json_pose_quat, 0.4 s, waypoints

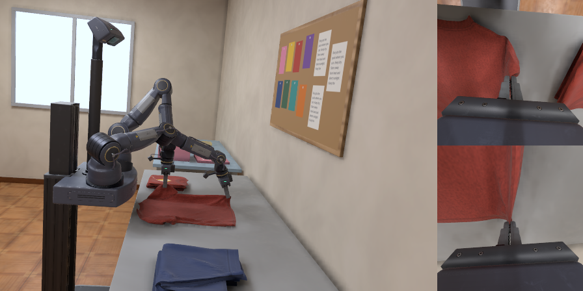R 653 143 60, 33 11 -94, -9 99 8, 2. L 315 176 86, 0 3 -100, 0 100 3, 3. Base. Camera 371 -1739 642, 11 98 -16, 99 -9 10
{"right": {"position": [0.653, 0.143, 0.060], "rotation": [0.172, -0.038, 0.983, 0.050], "gripper": 0.002}, "left": {"position": [0.315, 0.176, 0.086], "rotation": [0.000, 0.002, -1.000, -0.014], "gripper": 0.003}, "base": [0.000, 0.000, 0.000]}

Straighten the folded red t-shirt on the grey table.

{"right": {"position": [0.654, 0.115, 0.072], "rotation": [0.166, -0.028, 0.980, 0.104], "gripper": 0.000}, "left": {"position": [0.315, 0.119, 0.105], "rotation": [0.000, 0.002, -0.999, -0.050], "gripper": 0.006}}
